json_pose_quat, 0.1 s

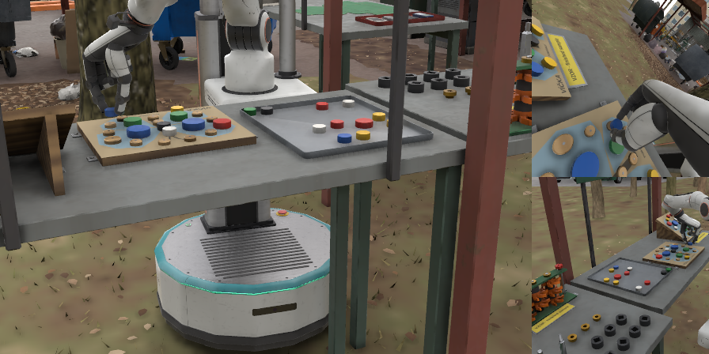R 568 -441 68, 0 1 -100, -74 -67 -1, 12, tips 21 44 176, 22 91 178, 10 64 89, -15 60 80, -31 59 72. Camera 2175 -516 483, -90 24 -35, 26 96 -1
{"arm": {"position": [0.568, -0.441, 0.068], "rotation": [0.004, -0.914, 0.405, 0.000], "gripper": 0.012, "thumb": [0.021, 0.044, 0.176], "index": [0.022, 0.091, 0.178], "middle": [0.010, 0.064, 0.089], "ring": [-0.015, 0.060, 0.080], "little": [-0.031, 0.059, 0.072]}}

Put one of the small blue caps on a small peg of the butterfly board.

{"arm": {"position": [0.567, -0.446, 0.059], "rotation": [0.000, -0.907, 0.422, -0.001], "gripper": 0.000, "thumb": [0.022, 0.052, 0.175], "index": [0.023, 0.083, 0.176], "middle": [0.010, 0.063, 0.090], "ring": [-0.015, 0.060, 0.079], "little": [-0.030, 0.059, 0.072]}}
